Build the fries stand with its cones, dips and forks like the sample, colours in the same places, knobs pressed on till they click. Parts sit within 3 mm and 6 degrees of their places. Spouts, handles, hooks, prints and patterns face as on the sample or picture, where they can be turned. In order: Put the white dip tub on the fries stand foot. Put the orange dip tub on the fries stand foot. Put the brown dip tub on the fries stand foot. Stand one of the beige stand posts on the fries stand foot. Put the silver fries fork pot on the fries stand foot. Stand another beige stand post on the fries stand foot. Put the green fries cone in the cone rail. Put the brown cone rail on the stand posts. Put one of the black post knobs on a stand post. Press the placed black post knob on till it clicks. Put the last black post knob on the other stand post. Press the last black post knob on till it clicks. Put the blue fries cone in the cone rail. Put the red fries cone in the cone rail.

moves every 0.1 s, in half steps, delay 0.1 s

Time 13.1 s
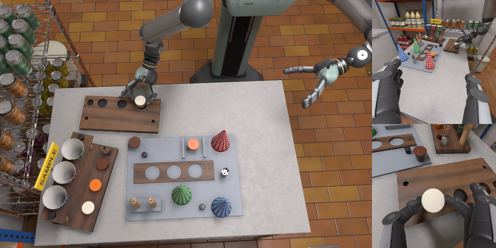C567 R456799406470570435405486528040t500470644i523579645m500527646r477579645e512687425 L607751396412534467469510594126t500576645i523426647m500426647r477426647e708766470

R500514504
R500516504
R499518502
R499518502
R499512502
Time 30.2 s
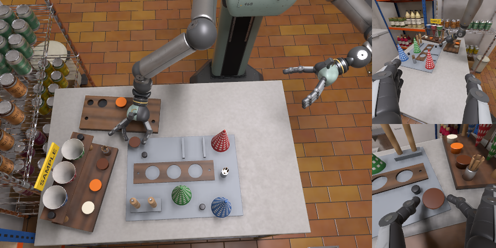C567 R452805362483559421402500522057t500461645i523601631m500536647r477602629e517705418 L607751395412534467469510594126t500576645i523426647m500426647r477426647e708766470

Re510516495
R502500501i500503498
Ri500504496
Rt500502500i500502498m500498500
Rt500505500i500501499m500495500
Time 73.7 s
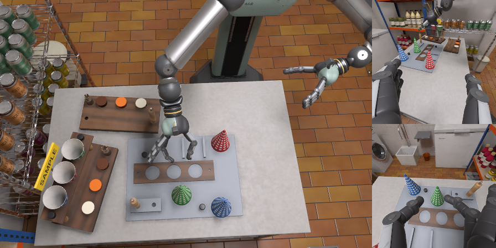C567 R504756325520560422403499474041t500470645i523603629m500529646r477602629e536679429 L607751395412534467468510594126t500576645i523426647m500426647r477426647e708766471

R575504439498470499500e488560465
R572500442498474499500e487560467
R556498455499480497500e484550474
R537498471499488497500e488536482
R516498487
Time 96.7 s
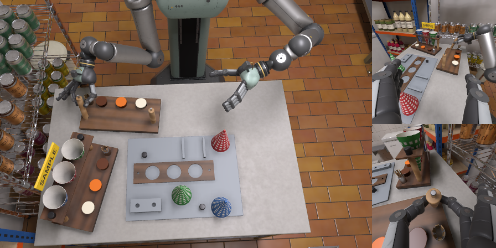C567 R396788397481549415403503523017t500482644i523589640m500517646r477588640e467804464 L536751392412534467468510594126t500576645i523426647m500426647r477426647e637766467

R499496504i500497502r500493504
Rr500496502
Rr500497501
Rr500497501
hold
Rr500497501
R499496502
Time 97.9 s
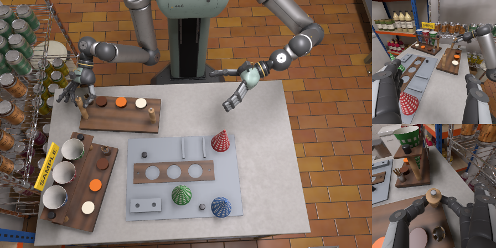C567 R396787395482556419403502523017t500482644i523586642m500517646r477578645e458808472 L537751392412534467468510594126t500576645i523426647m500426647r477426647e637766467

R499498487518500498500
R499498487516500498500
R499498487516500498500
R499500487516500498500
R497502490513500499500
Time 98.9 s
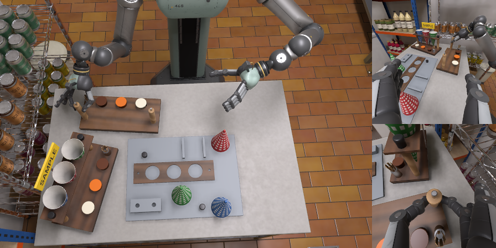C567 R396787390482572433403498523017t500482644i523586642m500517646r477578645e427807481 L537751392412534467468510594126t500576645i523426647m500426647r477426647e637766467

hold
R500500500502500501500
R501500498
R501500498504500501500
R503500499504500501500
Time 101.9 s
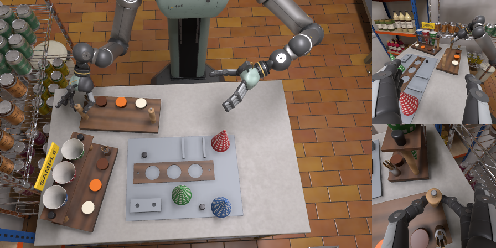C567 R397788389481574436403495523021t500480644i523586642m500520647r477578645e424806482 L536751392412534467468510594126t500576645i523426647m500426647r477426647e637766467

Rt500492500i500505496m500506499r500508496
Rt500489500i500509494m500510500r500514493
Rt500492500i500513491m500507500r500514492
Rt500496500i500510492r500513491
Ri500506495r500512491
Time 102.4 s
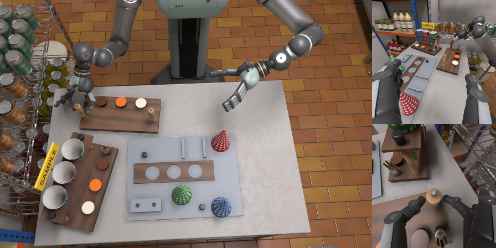C567 R397788389481574436403495523039t500471645i523596635m500528646r477591638e424806482 L536751392412534467468510594126t500576645i523426647m500426647r477426647e637766467

hold
Ri500507494
Ri500504496r500503498
Ri500504496
Rr500501499
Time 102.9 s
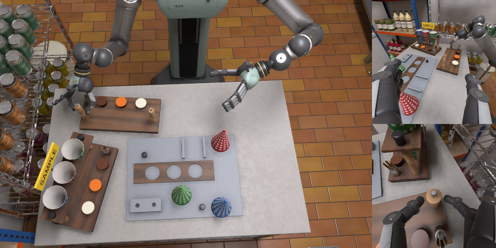C567 R397788389481574435403495523040t500471645i523601631m500528646r477602630e424806482 L536751392412534467468510594126t500576645i523426647m500426647r477426647e637766467

R499498502
R499490502498502499500
R501478503496504499500
R501462503494508500500
R499450502492512499500
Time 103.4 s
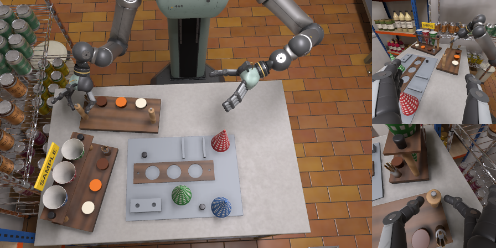C567 R397785389480573435403496525040t500471645i523603629m500528646r477602629e420805482 L536751392412534467468510594126t500576645i523426647m500426647r477426647e637766467

R499444504490514498500
R497444503490514498500
R491454507492512499500
R483466511494508500500
R476482512
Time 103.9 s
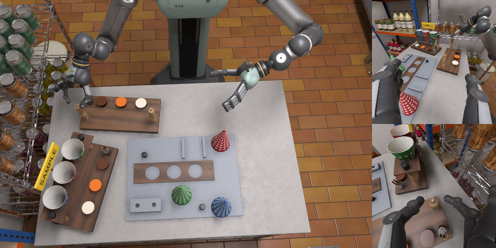C567 R395771390472568432407499537040t500471645i523603629m500528646r477602629e409799481 L536751392412534467468510594126t500576645i523426647m500426647r477426647e637766467

R472496511
R479504509
R489508506
R496510505
R497512503
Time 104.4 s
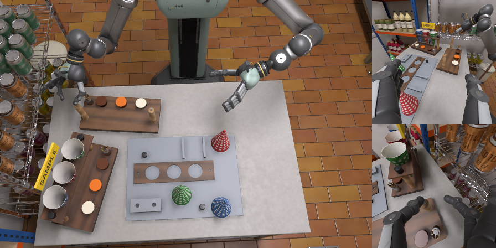C567 R390771392472567431407500538040t500471645i523603629m500528646r477602629e412801481 L536751392412534467468510594126t500576645i523426647m500426647r477426647e637766467

R499514504
R500516504m500500501
R499518502t500499501
R498516499t500498501
hold
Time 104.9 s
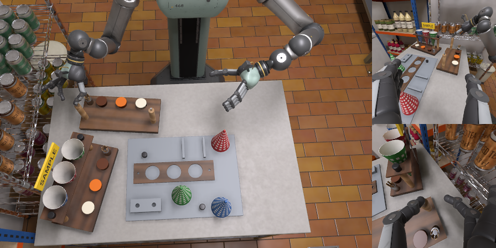C567 R390773393472566431407501538039t500472644i523603629m500528647r477602629e415802482 L537751392412533467468510594126t500576645i523426647m500426647r477426647e637766467

Rt500497502
hold
R500512500t500496502
hold
R500514500
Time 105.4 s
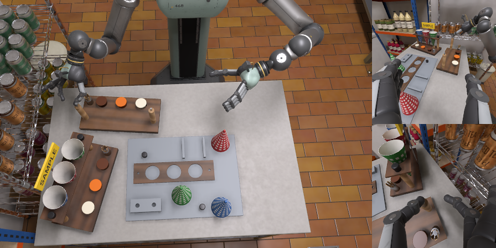C567 R390773393472566431407501538040t500471645i523603629m500528647r477602629e415803482 L537751392412533467468510594126t500576645i523426647m500426647r477426647e637766467

R498518499
R498522499e503504510
R501524498
R501524498
R499526497504500501500
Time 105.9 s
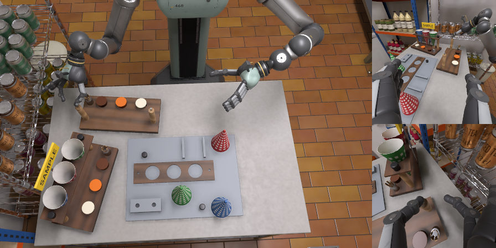C567 R390774393472566430408501538040t500471645i523603629m500528647r477602629e417803482 L537751392412533467468510594126t500576645i523426647m500426647r477426647e637766467

R497522497
R497520497
R497516497
R496510499
R496508499
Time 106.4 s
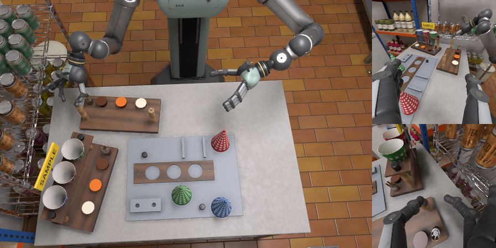C567 R390774393472566430408502538040t500471645i523603629m500528647r477602629e416803482 L537751392412533467468510594126t500576645i523426647m500426647r477426647e637766467

R498506499t500497501
R500506500t500497501
R500504500
hold
Rt500498501
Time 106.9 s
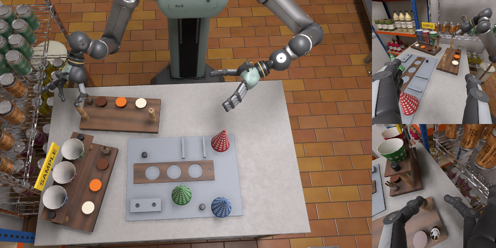C567 R390774392472567431408501538041t500469645i523603629m500528647r477602629e415802482 L536751392412534467468510594126t500576645i523426647m500426647r477426647e637766467

R497502501
R497498501
R499492502t500499500
R499486502t500500499
R499486502t500501500
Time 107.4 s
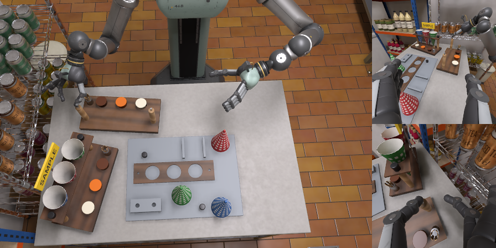C567 R390773392472567431408500538042t500468646i523603629m500528647r477602629e413801482 L536751392412534467468510594126t500576645i523426647m500426647r477426647e637766467

R501488503t500502499
hold
hold
hold
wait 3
R499500502
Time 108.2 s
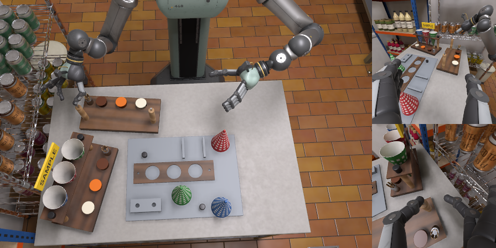C567 R390771392472567431408500538040t500470645i523603629m500528647r477602629e411801481 L536751392412534467468510594126t500576645i523426647m500426647r477426647e637766467

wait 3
Li500498499r500498499
Li500491496r500491496
Li500483491r500483491
Li500481489r500481489
Li500480487r500480487
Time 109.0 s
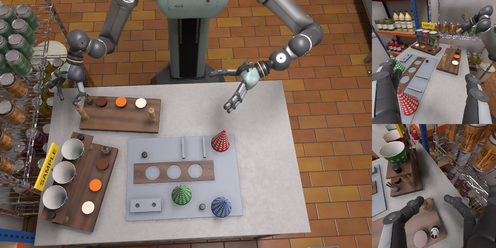C567 R390771392472567431408500538040t500470645i523603629m500528647r477602629e412801481 L536751392412534467468510594126t500576645i523412639m500426647r477412639e637766467

Li500486490r500486490
hold
hold
Li500498498r500498498
R501496503 L499498497t500496500i500498498m500504500r500498498
R501490503 L494500489500498500500t500493500m500507500
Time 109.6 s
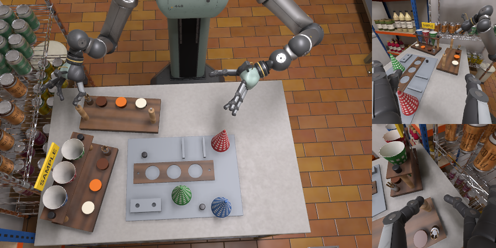C567 R390771392472567431408500538040t500470645i523603629m500528647r477602629e411801481 L536751392412534467468510594126t500576645i523399631m500426647r477399631e637766466

R504482500 L488500476501496498500t500490500m500510500
R510476497499498502500 L483500461501492498500t500490500m500510500
R521474491497494507500 L480500447503488497500t500491500m500510500
R537480487496492511500 L477502444503488497500t500492500m500510500
R550484483495490513500 L477504444503486497500t500494500m500511500
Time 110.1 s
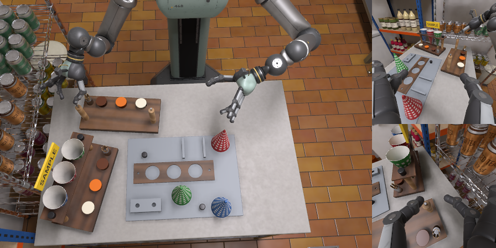C567 R393766391471565430407497536040t500470645i523603629m500528647r477602629e407798480 L532751381415536462462509592104t500562646i523400631m500441647r477400631e630766457

R555488481492486514500 L477506444503484497500t500494500m500511500
R558492478492486514500 L477506444503482497500t500494499m500511500
R560494478494486515500 L477506444503482497500t500493499m500511500
R560492478493486517500 L477506444504482495500t500492499m500511500
R557492479492486516500e477484498 L476508446504480495500t500491500m500505500
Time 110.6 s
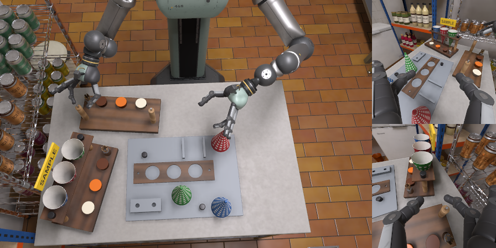C567 R409764384471557423404485525040t500470645i523603629m500528647r477602629e404796480 L526753365422539451449507586078t500553645i523400631m500457647r477400631e621765446

R560492478492486516500e472478494 L476512446503480497500t500491500m500505500
R560492478492486514500 L477512444503480497500t500491500m500504500
R560492478492486514500 L477514444505480498500t500491500
R560490478493486517500 L476516446505478498500t500491500
R558490478494486515500 L478518446505480498500t500496499i500499499m500511498r500499499
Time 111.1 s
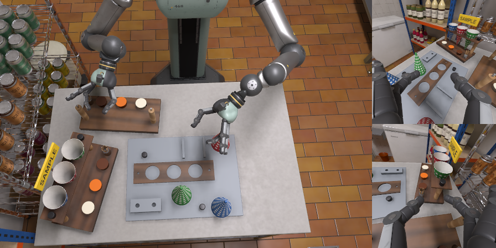C567 R425762377473548417405471515040t500470645i523603629m500528647r477602629e394787477 L519757348433544440435504576060t500542645i523400631m500464647r477400631e609764437

R557492479492486514500 L478518446505480498500t500499500i500498498m500501500r500498498
R550494483493488512500 L477522448505480498500t500498500
R534494490497492507500 L478524451505480498500i500496497r500496497
R521494495499494504500 L480528452505482498500
L482530452503482497500i500498498r500498498e446510485
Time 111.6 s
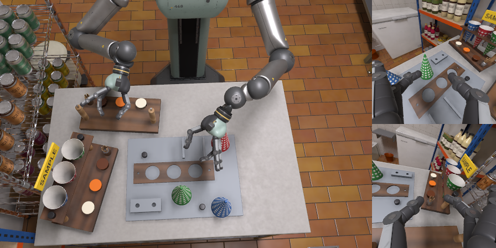C567 R436761372476541412408461507040t500470645i523603629m500528647r477602629e389779471 L513764333446549431422502563054t500538645i523399630m500466647r477399630e597763430

L481534454503484499500
L481540460504486500500
R503498503 L486544464504486500500
L490546470502488501500
L493544480502490501500
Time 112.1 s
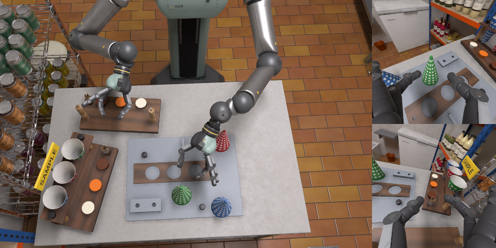C567 R437761372477541412408461506040t500470645i523603629m500528647r477602629e389779471 L508775321457553427414500551054t500537645i523398629m500466647r477398629e586765428

L495530490500494500500
L500516496500496500500
hold
hold
hold
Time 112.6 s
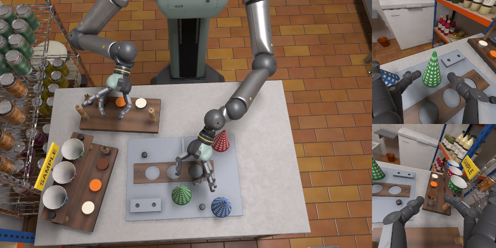C567 R437761372477541412408461506040t500470645i523603629m500528647r477602629e389779471 L507781318460553426412500548054t500537645i523398629m500466647r477398629e584766429

hold
hold
R504498501 L502496505
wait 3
L500502496
L498506489t500498500m500502500
L493514480
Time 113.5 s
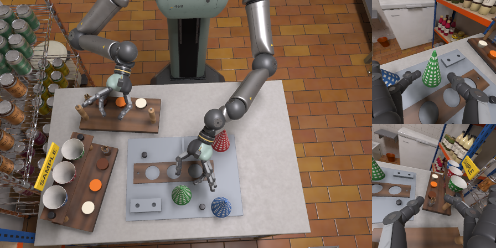C567 R437760371477541412408461506040t500470645i523603629m500528647r477602629e389779471 L507781317460553426412500548054t500537645i523398629m500466647r477398629e583766428

L491518475t500495499i500503503m500508498r500504503
L491520475t500497500i500499500m500501500r500499500
L492518477t500497499i500501501m500504499r500500501
L492518482t500500501i500499499m500498500r500498498
L492516486m500498500
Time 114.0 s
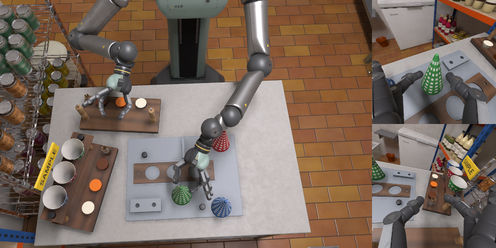C567 R437761371477541412408461506040t500470645i523603629m500528647r477602629e389779471 L504787310459553426412500548045t500533645i523399630m500470646r477398629e577763426

L495510490
L496506494i500498498
Lr500498498
L502498501t500500499
Lr500495496
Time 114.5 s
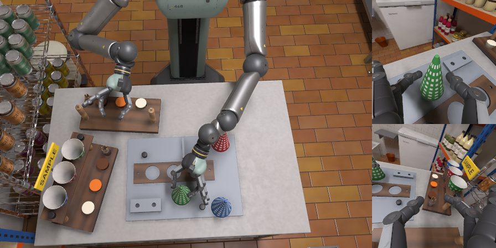C567 R437761371477541412408461506040t500470645i523603629m500528647r477602629e389779471 L502789308459553426412500548048t500534646i523399631m500468646r477402634e574763425

Lt500495499i500498498m500503500
Lt500492500m500506500
Lt500489500m500510500
Lt500488500m500511500
Lt500499500i500498498m500502500
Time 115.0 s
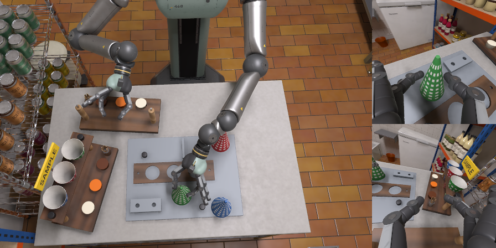C567 R437761371477541412408461506040t500470645i523603629m500528647r477602629e389779471 L502789307460553426412500548034t500526645i523400631m500474646r477399630e574763425

Lt500497499i500501500m500506498r500501501
Li500503502r500504503
Lt500494498i500503503m500508498r500505504
Li500502501r500505504
Lt500495499r500506505
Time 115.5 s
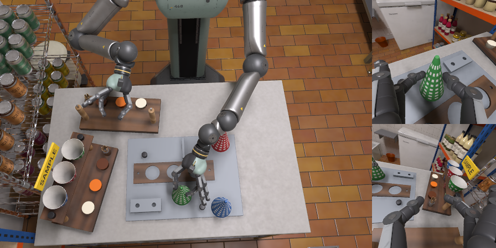C567 R437761371477541412408461506040t500470645i523603629m500528647r477602629e389779471 L502789307460553426412500548032t500525645i523405636m500476646r477403634e574763425

Li500501501r500506505
R501496503 L503494503i500505503r500504503
R500494500 L503488503r500500499
R497492497499498497500 L501474503i500503502r500499499e503482493
R491488494498498495500 L501460503500502500500i500503502r500501500
